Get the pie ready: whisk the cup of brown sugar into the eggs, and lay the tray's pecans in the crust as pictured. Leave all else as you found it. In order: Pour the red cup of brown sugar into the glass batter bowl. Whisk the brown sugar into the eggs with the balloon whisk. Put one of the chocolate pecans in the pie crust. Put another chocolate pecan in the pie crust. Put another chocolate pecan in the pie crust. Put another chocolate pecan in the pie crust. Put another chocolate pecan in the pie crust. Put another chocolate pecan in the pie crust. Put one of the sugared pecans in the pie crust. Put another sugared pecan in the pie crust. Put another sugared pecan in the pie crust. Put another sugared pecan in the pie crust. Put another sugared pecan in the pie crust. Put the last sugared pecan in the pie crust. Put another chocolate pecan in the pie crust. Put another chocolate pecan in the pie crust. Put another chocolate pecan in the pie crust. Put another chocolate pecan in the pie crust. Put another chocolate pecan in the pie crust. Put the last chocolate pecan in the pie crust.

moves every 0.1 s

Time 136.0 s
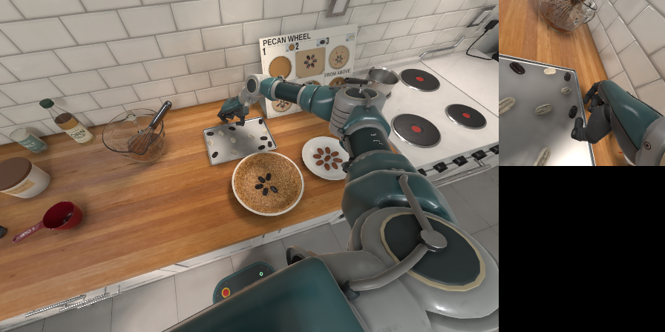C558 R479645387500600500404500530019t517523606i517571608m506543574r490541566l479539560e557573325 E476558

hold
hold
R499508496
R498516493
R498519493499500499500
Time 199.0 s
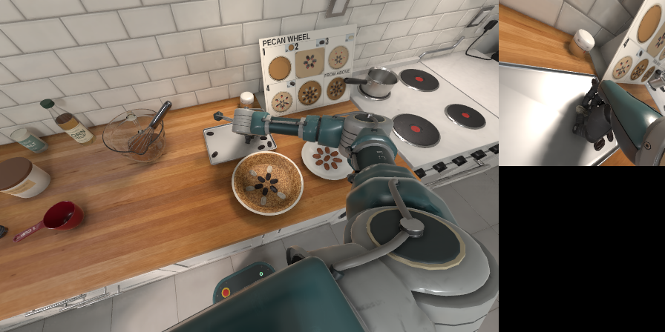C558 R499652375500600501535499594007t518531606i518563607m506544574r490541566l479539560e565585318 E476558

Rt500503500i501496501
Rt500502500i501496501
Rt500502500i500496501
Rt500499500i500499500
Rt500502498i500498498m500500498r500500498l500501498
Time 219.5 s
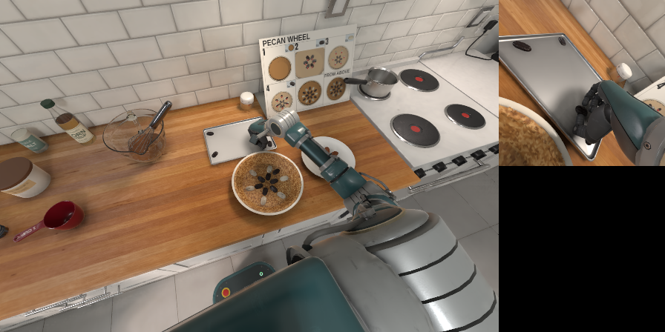C558 R506653368500600499442500582010t517529606i518565607m507544574r490540566l479539560e575613287 E476558

hold
Ri500496500
Rt500498500i500498500
Rt500499499m500500499l500500499
Rt500501499i500497499m500500497r500500497l500500497
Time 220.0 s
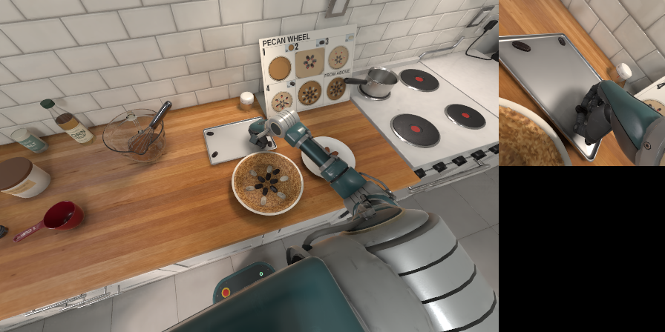C558 R506653368499600500442500582005t518532606i518561607m507544574r490540566l479539559e575613287 E476558

Rl501500497
Rt500503499i500497499m500500497r500500497
Ri500496499m500500497r500500497l501501498
Rm500500497l500500498
Rm500500497r500500497l500500498
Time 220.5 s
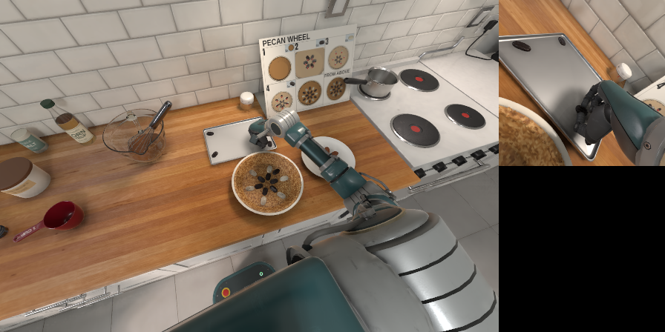C558 R506653368499600500442500582004t518533606i518560607m507544569r491540561l479539555e575613287 E476558

Rm500500497l500500498
R500498498
R500490498m500501498r499501499l500501499
R500479497500499500500
R501468494501497500500
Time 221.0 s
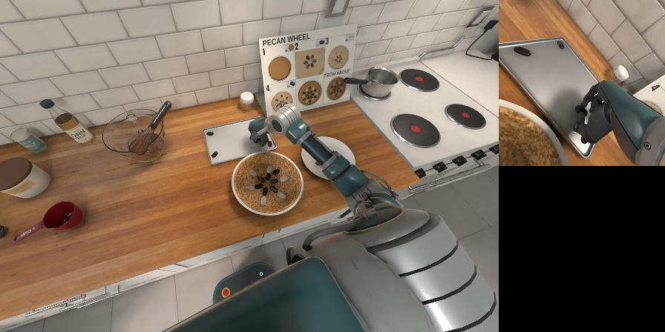C558 R506649367500600499442501581004t518533606i518560607m507545565r490540559l479540553e575612287 E476558

R503466483502491499500m500500499r500501499l500501499
R505471466503481497500
R508481452504473496500
R510491444505468496500i501496498r500502499
R510498441505466497500e541471476
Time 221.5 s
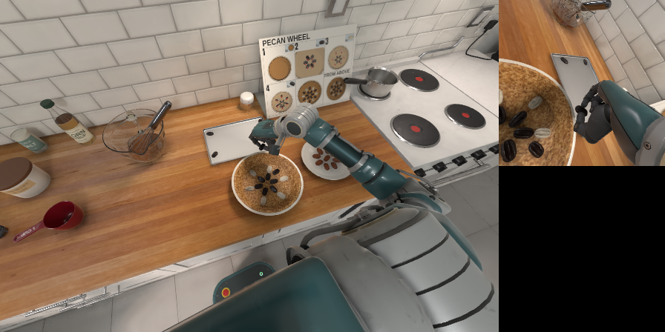C558 R510637350503600507417499556004t518533606i518560607m507545564r490541558l478541552e591602283 E476558

R510501440505466497500e538467476
R510500440505466498500e536462477
R510500440506466499500e534458479
R510502440506466500500e528459480
R509505442506467500500e522466480
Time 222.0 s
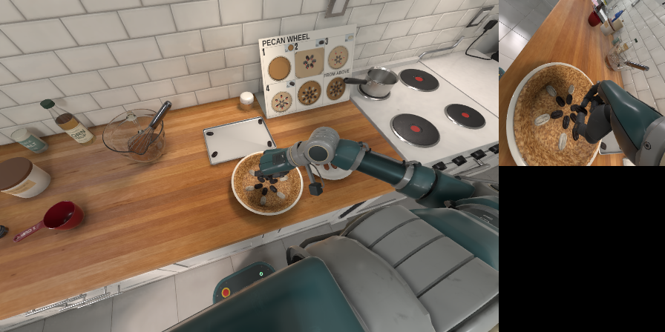C558 R516637318498598520400499494004t518533606i518560607m507545564r490543557l478541552e608584271 E476558

R508513452505473500500
R505524467503482500500
R502528482501490500500
R500524493
R499515498
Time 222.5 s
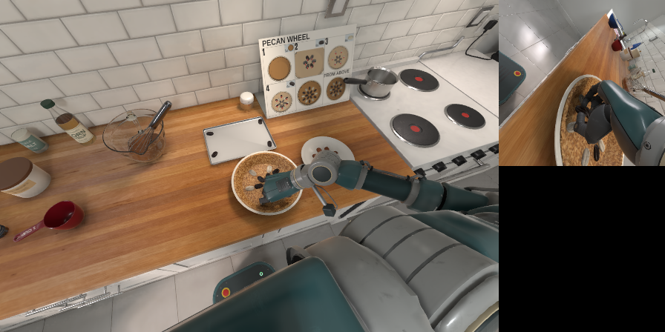C558 R518648307493597523404500471004t518533606i518560607m507545564r490543557l478541552e611581265 E476558

R499507499500500500500
hold
hold
hold
hold
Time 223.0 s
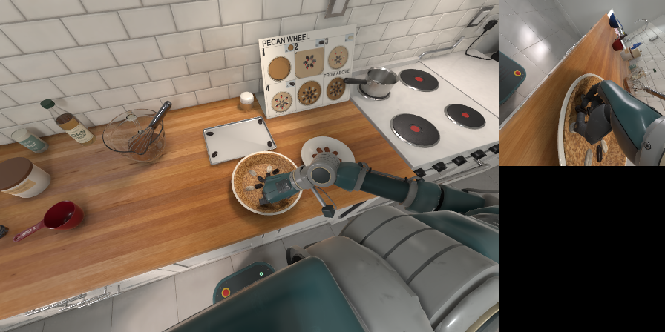C558 R518649306493597523404500471004t518533606i518560607m507545564r490543557l478541552e611582265 E476558

hold
R498500500
hold
hold
hold
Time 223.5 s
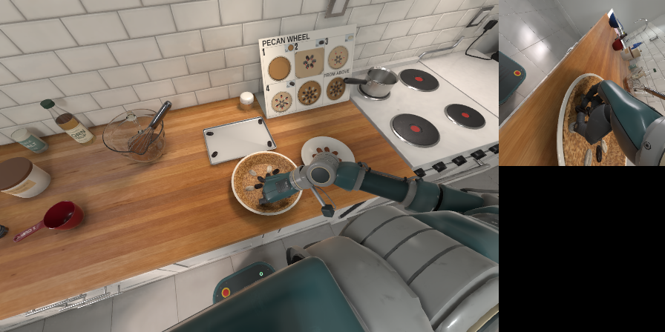C558 R517649307493597523404500471004t518533606i518560607m507545564r490543557l478541552e611582265 E476558

R499500498i500497499
Rt500501500i500499500
R499500498t500499500i500501500
Rt500498500
Rt500497500i500502500
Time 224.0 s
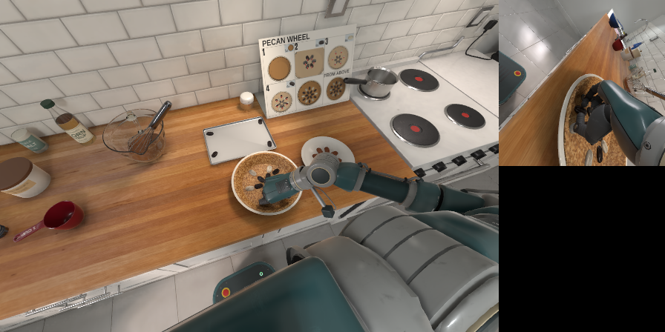C558 R517649306493597523404500471005t518532606i518561608m507545564r490543557l478541552e611582265 E476558

R499498499t500496500i500505500m500499503r500499502l500500502
R499491499i499504500m500500506r500498504l500500503
R500483502m500500506r500497504l500500503
R500476512499501499500m500500506r500498504l501498504
R501473525497502498500r500499503
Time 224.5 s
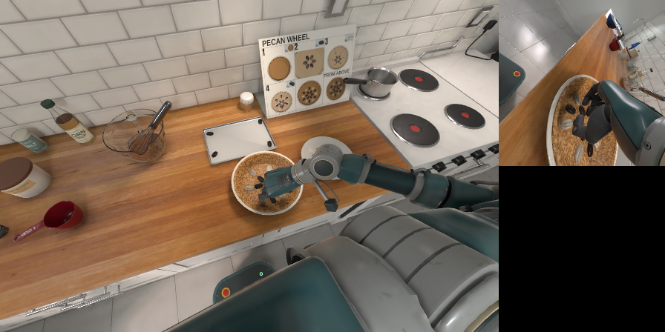C558 R518642310494597523404500471011t518528606i517565608m507544572r490539562l479540557e611578268 E476558

R502481540496503497500l501499503e495486531
R503492549495504497500m499500501r500500502l500500502e487511526
R504498557495505497500e475542518
R504499562493506497500m500500501e466550522
R504499566493506496500r500501501e462535534
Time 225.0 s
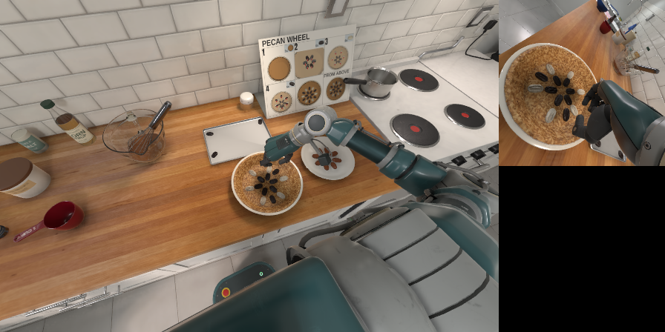C558 R520639337500599512402502479011t518528606i517565608m506544574r490539565l479539559e602589280 E476558

R504500568493505496500
R504501565494505496500
R504504559495505496500
R504511544496504497500
R503519525
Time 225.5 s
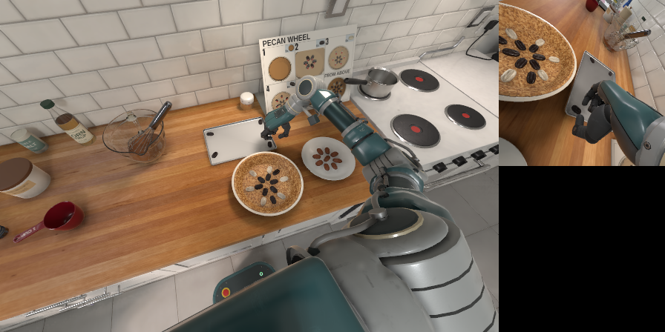C558 R523643365506600500401506486011t518528606i517565608m506544574r490540566l479539559e582596299 E476558

R502519509500501499500
hold
R500502499
hold
hold
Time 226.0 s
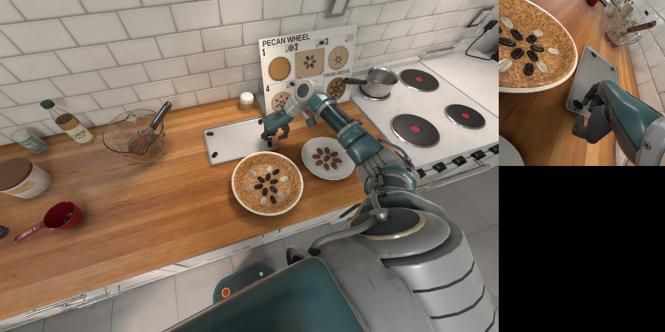C558 R523647367506600500401506486011t518528606i517565608m506544574r490540566l479539559e579597301 E476558

R499505498501501500500
R499511498
R500512498
R500509498
R499505498
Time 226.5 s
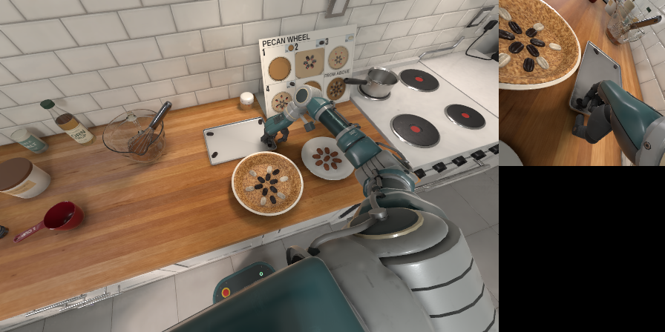C558 R523651366506600501401506487011t518528606i518565607m506544574r490540566l479539559e579599300 E476558

R497501497
R495500497i500501501
R494500496
R493500496
R492501495
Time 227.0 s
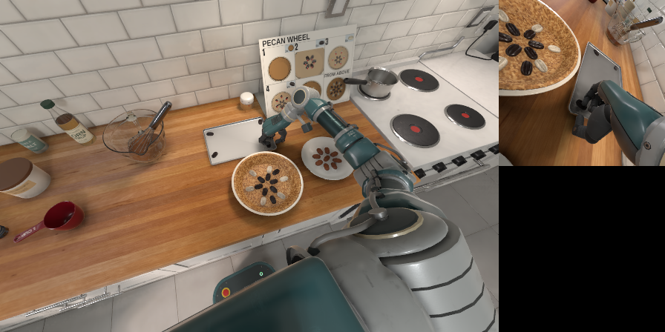C558 R520651365506600501401506487011t518528606i518565607m506544574r490540566l479539559e578599300 E476558

R491501495
R490500495i499502501
R490500495
R491500496i499503502
R492499496i500501500
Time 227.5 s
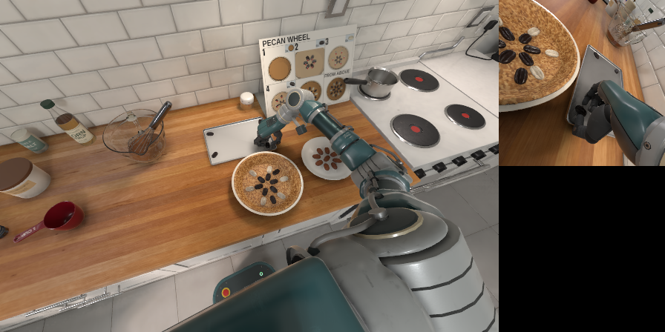C558 R516652364506600501401506487012t518528606i517567609m506544574r490540566l479539559e577601299 E476558

R492498496i500499499
R494493496
R497488498i500499500
R497483504500502501500
R494483510500504503500
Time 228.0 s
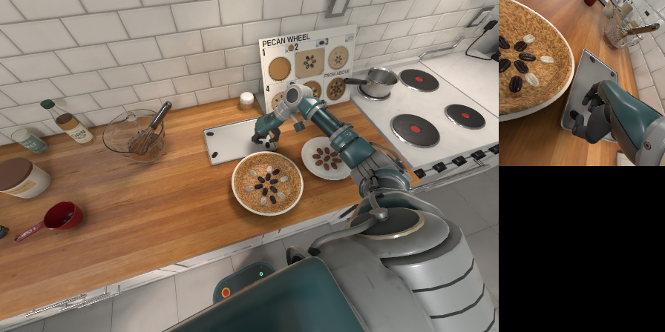C558 R514648364506600501401506488012t518528606i517566608m506544574r490540566l479539559e577600300 E476558

R491488514500506505500
R490495514500507505500
R493500509
R497500503500502501500
hold
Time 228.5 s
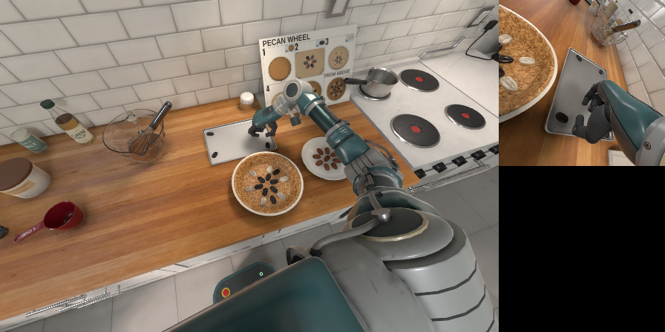C558 R510645369500600500400500496012t518528606i517566608m506544574r490540566l479539559e573600302 E476558

hold
R500499498
hold
R500499498
hold
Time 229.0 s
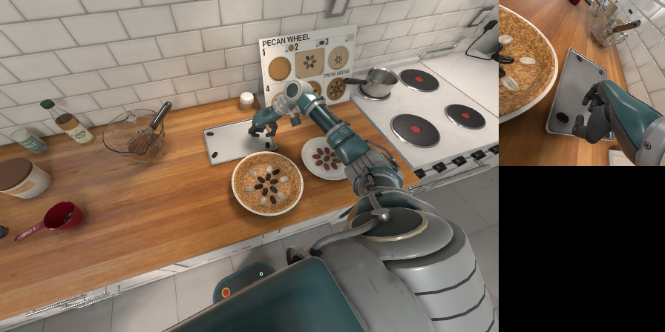C558 R510645369500600500400500496012t518528606i517566608m506544574r490540566l479539559e574600302 E476558

R500499498
hold
hold
R503498497500500499500
R508498495
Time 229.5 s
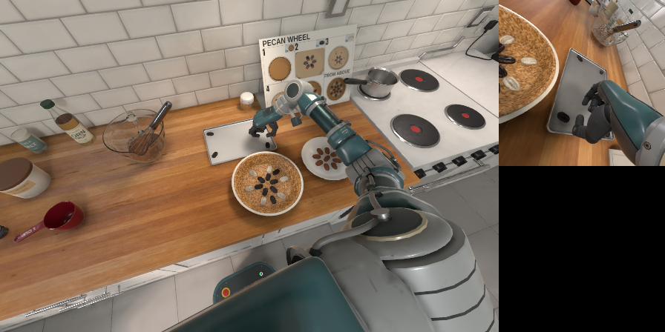C558 R511645369501600500400501496012t518528606i517566608m506544574r490540566l479539559e574600302 E476558

R517498491500500497500
R523500488500500496500
R521503489500500496500
R516505491500500497500
R508504495
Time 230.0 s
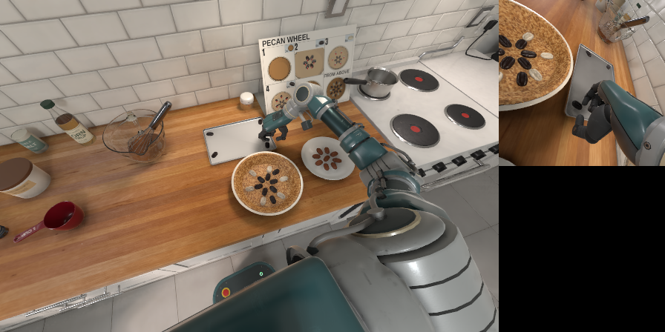C558 R521646365506600500400506496012t518528606i517566608m506544574r490540566l479539559e581598298 E476558

hold
hold
hold
R499506498500500499500
R499512498
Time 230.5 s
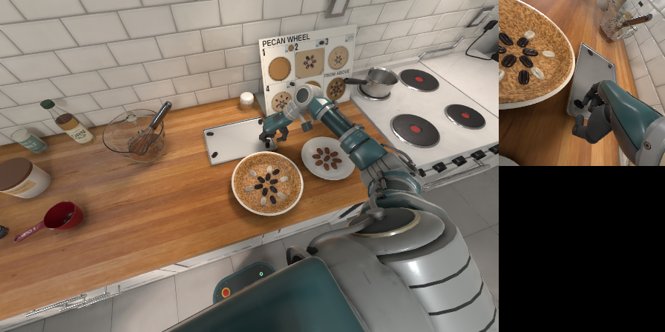C558 R521648364507600500400507496012t518528606i517566608m506544574r490540566l479539559e582598298 E476558

R499513498
R500509499
R499505499
R497501498
R495501498
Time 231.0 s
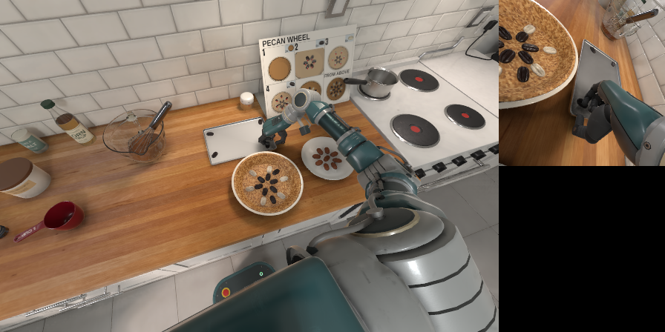C558 R521651364507600500400507496011t518528606i518565607m506544574r490540566l479539559e580600298 E476558

R494501498
R493501498
R491500497i500502501
R490500497
R490500497
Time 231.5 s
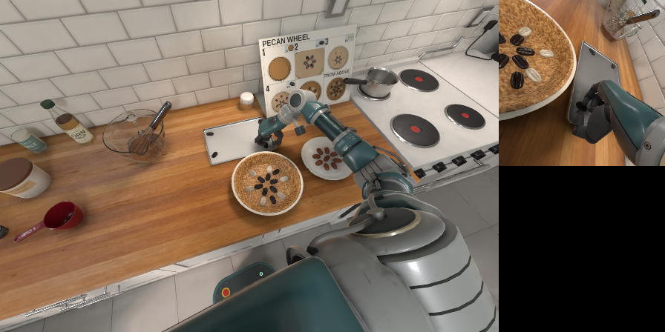C558 R517651364507600500400507496011t518528606i518565607m506544574r490540566l479539559e579601298 E476558

R490500497i499502502
R490500498i499501501
R491499498
R492498498i500499499
R494493498
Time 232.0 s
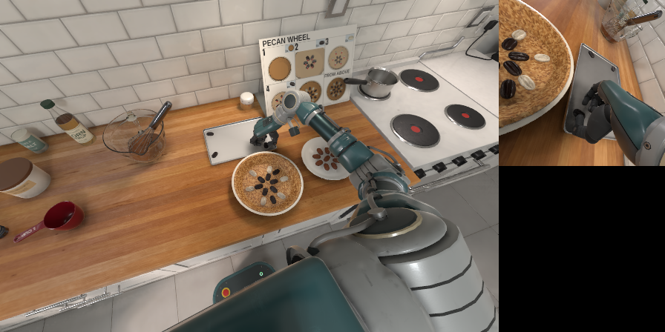C558 R512651363507600500400507496012t518528606i517566608m506544574r490540566l479539559e577602299 E476558

R497488499
R496483504500499502500
R493482509500498504500
R490489514500498505500
R490496515500498504500
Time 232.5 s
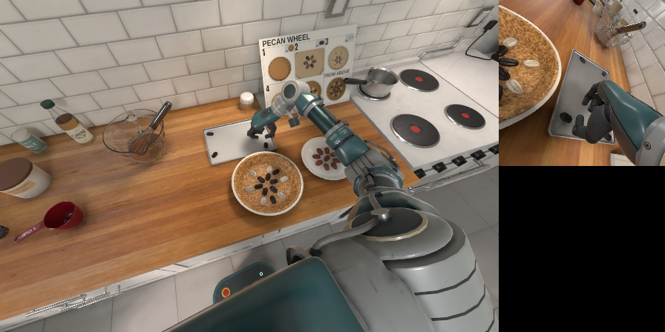C558 R510645367503600500400503494012t518528606i517566608m506544574r490540566l479539559e574601302 E476558

R493500509500499503500
hold
hold
hold
R505499497500500499500
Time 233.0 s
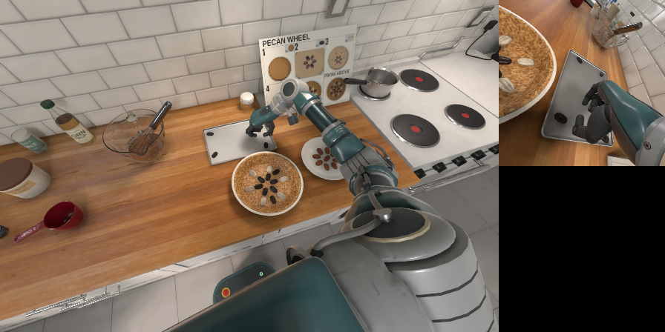C558 R508645370500600500400500493012t518528606i517566608m506544574r490540566l479539559e571601304 E476558

R511498494500500498500
R519498490501500497500
R524499487501500496500
R523503488500500496500
R517505491500500497500
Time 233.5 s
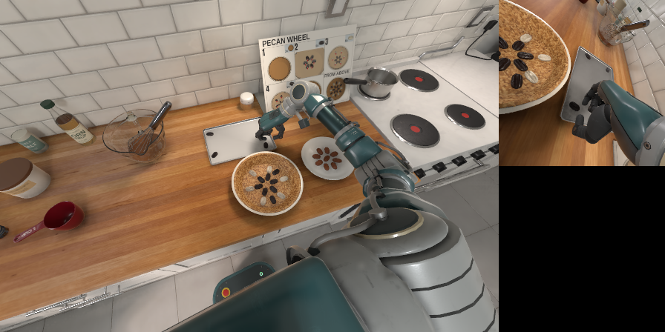C558 R518645366505600500400505493012t518528606i517566608m506544574r490540566l479539559e579599300 E476558

R508504495
hold
hold
R499507498500500499500
R499513497
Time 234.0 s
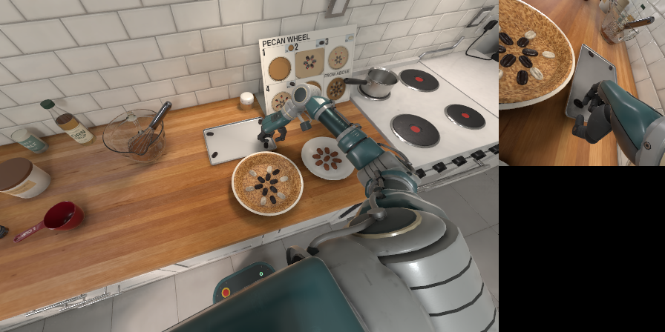C558 R520648365507600500400507493012t518528606i517566608m506544574r490540566l479539559e580599299 E476558

R499514497
R499509498
R498504498
R497501498
R495501498
